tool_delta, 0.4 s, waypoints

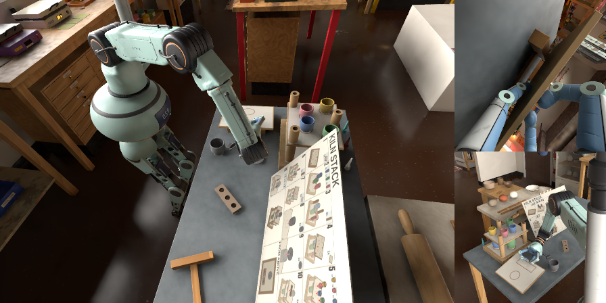R 24 660 706, -4 39 92, -1 -92 39, 13, tips 0 -5 149, 17 10 109, -17 10 108. Base. Camera 705, -7 76 65, 100 9 0

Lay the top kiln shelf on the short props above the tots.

R500516492492500500499t500509495i499499500m500499500 B500500500
